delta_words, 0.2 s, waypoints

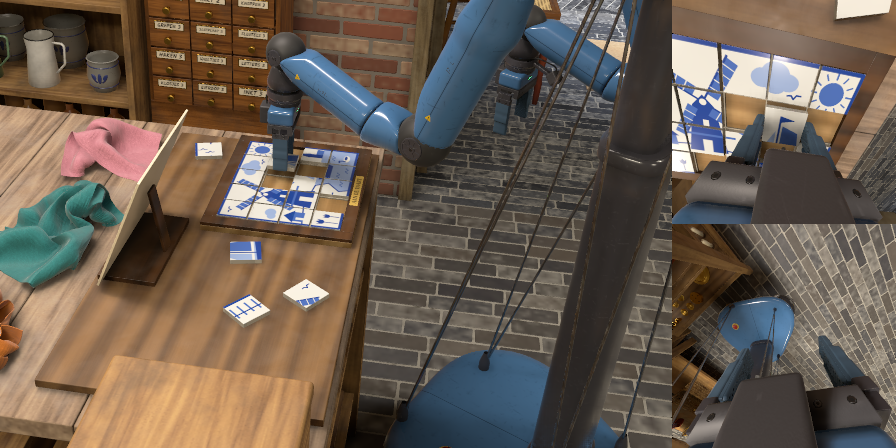R 430 922 1807, 0 100 0, 57 0 82, 94. L -59 927 1610, 0 100 0, 14 0 99, 54. Base. Camera 983, 3 56 83, 100 -5 0

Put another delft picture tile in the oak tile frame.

L down 8 tipaway 0 close 10 B500500500
